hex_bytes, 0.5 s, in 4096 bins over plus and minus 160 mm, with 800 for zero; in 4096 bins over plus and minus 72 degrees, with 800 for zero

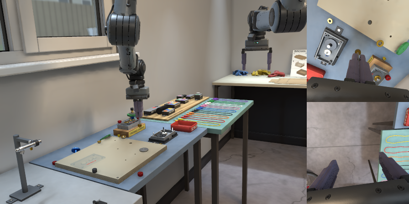R 453 140 1260, 0 100 0, -92 0 40, 94. L -82 317 1212, 0 100 -1, -98 0 20, 5. Base. Camera 1239, -1 21 98, 100 6 0

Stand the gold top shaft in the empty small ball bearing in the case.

8008008008008008000005A83A67EB800800800FFF800800800
